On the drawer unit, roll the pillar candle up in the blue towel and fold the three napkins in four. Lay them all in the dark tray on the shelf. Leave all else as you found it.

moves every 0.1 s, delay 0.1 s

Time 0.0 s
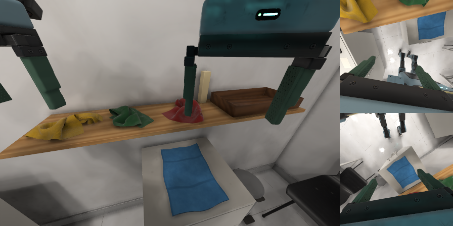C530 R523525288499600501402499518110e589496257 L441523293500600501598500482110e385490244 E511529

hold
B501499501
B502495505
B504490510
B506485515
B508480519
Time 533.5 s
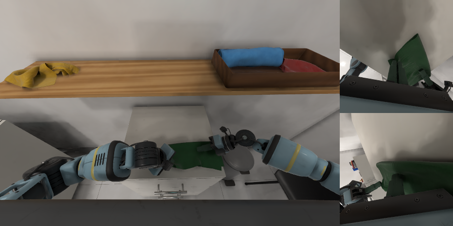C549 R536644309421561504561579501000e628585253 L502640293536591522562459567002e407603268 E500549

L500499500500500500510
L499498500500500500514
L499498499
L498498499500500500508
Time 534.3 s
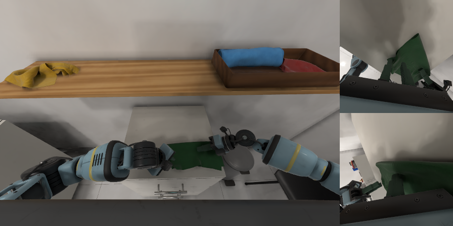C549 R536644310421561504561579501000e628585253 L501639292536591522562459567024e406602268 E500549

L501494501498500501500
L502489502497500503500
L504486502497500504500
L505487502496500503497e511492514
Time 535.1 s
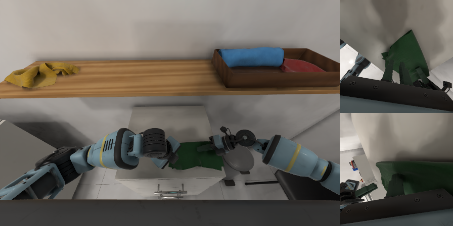C549 R536644309421561504561579501000e628585253 L506633296529595514564470570017e414599275 E500549

L516504510496500504500
L514504510496500504500
L509502506
hold
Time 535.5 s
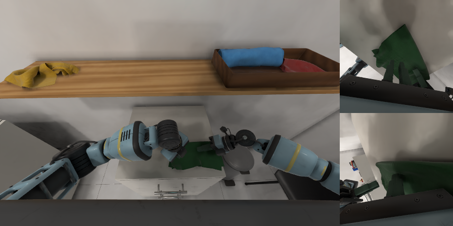C549 R536644309421561504561579501000e628585253 L512635300523597507566479572014e425598279 E500549

hold
R502498499 L502506499499500501500
R502492498 L504512497497500503500
R502488497 L504515496496500504500
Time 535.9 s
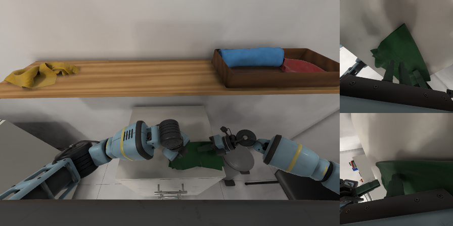C549 R537643309421562504562579501000e628585252 L513637299522597506566481573014e426598279 E500549

R503488496 L503514497497500503500
R507492491 L502510498
R510496485 L501507499
R512499482 L500506500
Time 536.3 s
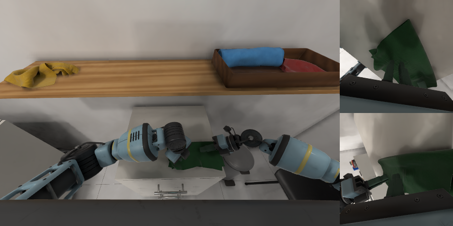C549 R539639306421562504562579501000e631582251 L514642298519598502567486573014e430599279 E500549

R513500481 L500505500
R514500481 L500505500
R512500482 L500505500
R507503488 L500504500
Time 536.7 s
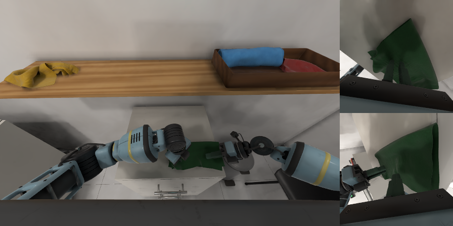C549 R545639298421562504562579501000e636577244 L514644298519598502567486573014e430600278 E500549

R503507494
R501509497
R501509497 L500503500
R501509497
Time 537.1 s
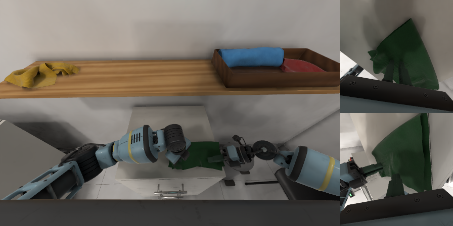C549 R546642295421562504562579501000e637577241 L514644298519598502567486573014e430600278 E500549

R501508498 L500504500
R502505499
R504502501
R506502501500500500500
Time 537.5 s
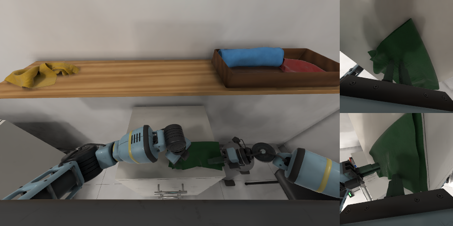C549 R547644295421561504561579501000e637578241 L514644298519598502567486573014e430600278 E500549

R506502502
R506502502
R507502502
R507502502
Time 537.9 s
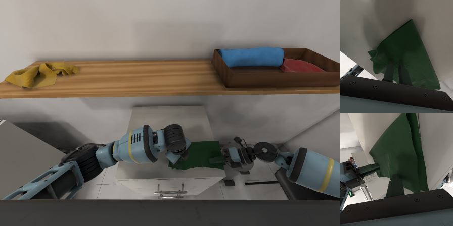C549 R549644295421561504561579501000e638577240 L514644298518598502567486573014e430600278 E500549

R506502502
R506502502
R507502502
hold
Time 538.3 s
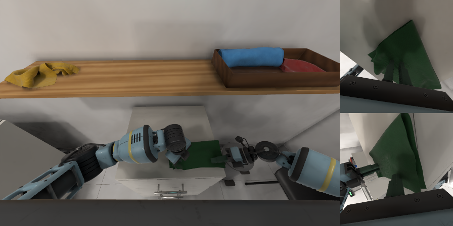C549 R551644296421561504561579501000e638577239 L514644298519598503567486573014e430600278 E500549

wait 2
L500503500
L500502501e499497502
R504502501 L501502502
R505502501 L502502504
